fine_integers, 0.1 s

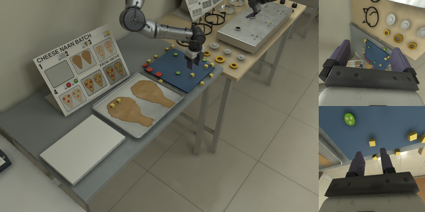R 267 -106 94, 0 0 -100, -32 95 0, 39. L 156 247 292, -64 -31 -71, 64 30 -71, 94. Base. Camera 1310 -779 1065, -63 29 -72, 41 91 1
26666,-10559,9427,-5169,30985,-51,3873,15601,24729,29155,-13777,-21801,9053,9400,0,0,0

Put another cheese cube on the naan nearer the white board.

26654,-10504,8870,-5215,30974,-21,3873,15621,24747,29164,-13776,-21804,9053,9400,-2,0,1
